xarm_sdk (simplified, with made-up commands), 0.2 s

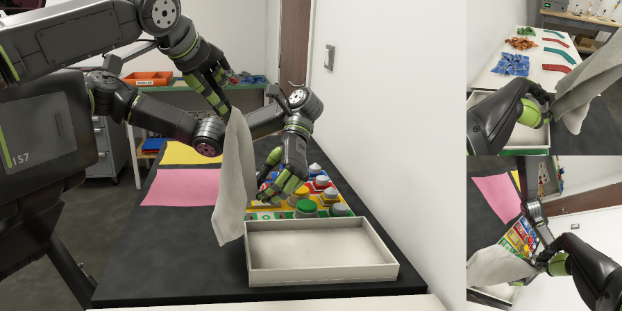R 478 148 339, 46 30 -84, -54 84 0, 0, tips 14 39 126, 25 49 125, 7 52 127, -10 41 60, -21 41 54. L 541 184 163, -51 -44 -74, -75 66 12, 22, tips 15 -29 124, 23 -66 126, 6 -65 125, -10 -40 66, -21 -39 59. Base. Camera 804 -361 494, -48 79 -38, 86 51 -2
right.set_servo_cartesian([477.7, 147.9, 339.3, 179.9, 33.2, -147.5])
right.set_gripper_position(0)
right.move_thumb(14.1, 38.5, 125.8)
right.move_index(24.5, 49.4, 125.3)
right.move_middle(7.2, 52.3, 126.8)
right.move_ring(-10.2, 41.3, 59.7)
right.move_little(-21.2, 40.6, 54.2)
left.set_servo_cartesian([541.4, 184.4, 162.8, 170.9, -41.7, -125.3])
left.set_gripper_position(191)
left.move_thumb(15.2, -28.7, 124.4)
left.move_index(23.5, -65.6, 125.7)
left.move_middle(6.0, -65.1, 125.1)
left.move_ring(-9.6, -40.4, 66.1)
left.move_little(-21.4, -39.1, 59.4)
base.move(0.0, 0.0, 0.0)

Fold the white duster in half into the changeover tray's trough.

right.set_servo_cartesian([477.8, 148.0, 339.2, 179.9, 33.2, -147.5])
right.set_gripper_position(1)
right.move_thumb(14.9, 48.8, 122.7)
right.move_index(22.6, 44.3, 123.3)
right.move_middle(6.5, 47.2, 124.4)
right.move_ring(-10.4, 41.6, 59.1)
right.move_little(-20.8, 40.7, 54.3)
left.set_servo_cartesian([540.9, 184.0, 161.6, 170.8, -41.7, -125.2])
left.set_gripper_position(192)
left.move_thumb(15.3, -28.5, 124.5)
left.move_index(23.6, -65.8, 124.9)
left.move_middle(6.8, -65.3, 125.0)
left.move_ring(-9.7, -40.7, 66.1)
left.move_little(-21.0, -39.1, 59.7)
base.move(-0.2, -0.1, 0.0)
